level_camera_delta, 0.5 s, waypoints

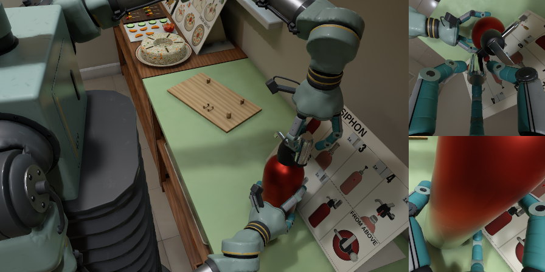R 209 750 553, 57 24 78, 81 0 -59, 110, tips 0 -77 146, 48 30 148, -47 29 148. L 213 518 533, 0 100 0, -13 0 99, 37, tips 0 27 147, 23 -13 147, -23 -13 147. Base. Camera 850, 0 69 73, 100 0 0

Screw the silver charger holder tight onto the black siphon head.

R500500501500500500484t499522504i501486500m502486499 L499500501500470500484t500494500i495503500m508505500 B500500500
